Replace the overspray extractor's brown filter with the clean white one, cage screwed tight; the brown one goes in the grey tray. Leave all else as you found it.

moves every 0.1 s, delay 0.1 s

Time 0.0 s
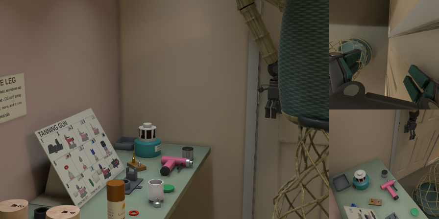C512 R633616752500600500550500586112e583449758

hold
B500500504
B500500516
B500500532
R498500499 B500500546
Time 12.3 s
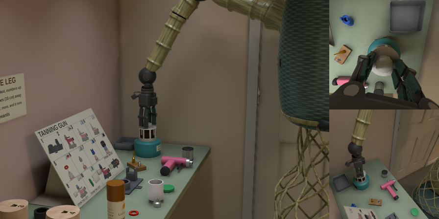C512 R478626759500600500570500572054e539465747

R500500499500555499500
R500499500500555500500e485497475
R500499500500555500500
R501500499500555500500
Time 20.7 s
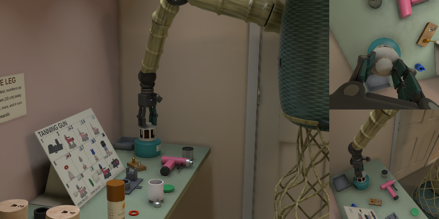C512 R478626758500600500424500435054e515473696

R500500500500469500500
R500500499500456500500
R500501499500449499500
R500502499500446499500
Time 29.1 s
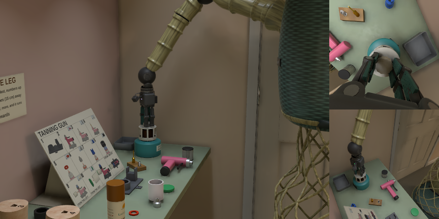C512 R478625758500600500453500588039e548470760

R500502499500475500500
hold
hold
hold
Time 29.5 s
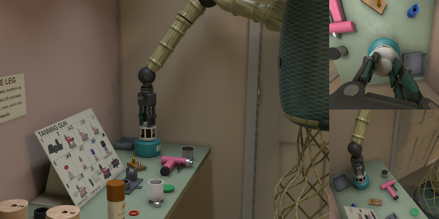C512 R478625758500600500422500563039e551473766

R500498499500507500515
R500495499500516501500
R500495499500530501500
R501497498500543500500
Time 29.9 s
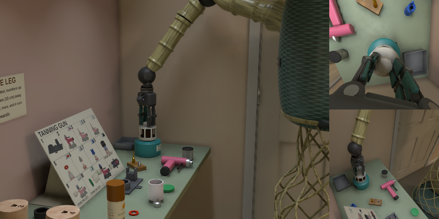C512 R477625758500600500430500571051e551471764

R501499498500551500500e485490479
R500500499500554500500
R500500500499555500500
R500499500500555500500
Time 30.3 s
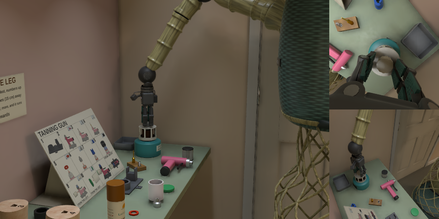C512 R478624758500600500493500600054e545466756

R500499500500554500500
R500499499500554500500
R500500499500554500500
R501500499500554500500
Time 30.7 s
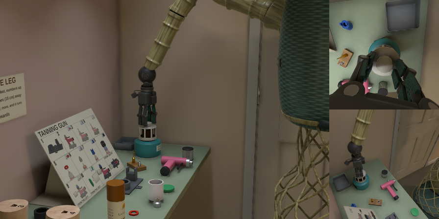C512 R478624758500600500576500566054e536462741

R500500500500555500500e486498475
R500499499500555500500
R501500499500554500500
R501500500500554500500
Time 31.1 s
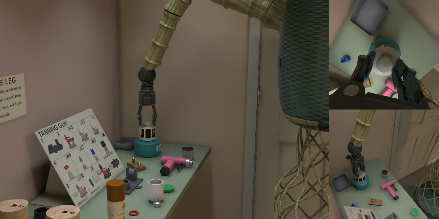C512 R478624758500600500599500489054e530462730

R501501500500555500500
R500501499500555500500e486505474
R500500499500554500500
R500500500500554500500
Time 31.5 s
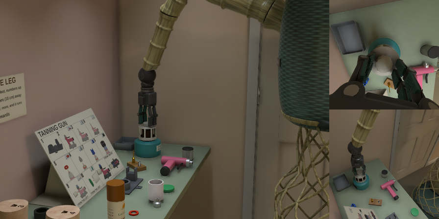C512 R478625758500600500568500426054e525463721

R501501499500554500500
R500501499500555500500
R500500499500555500500
R500501500500553500500e489512473
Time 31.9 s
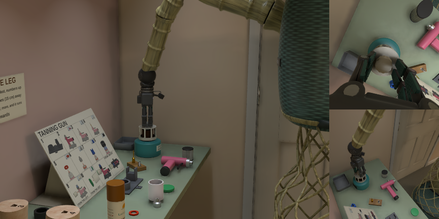C512 R478625758500600500492500400054e520467708

R500501500500549500500
R501501500500541500500
R500500500501524500500
hold
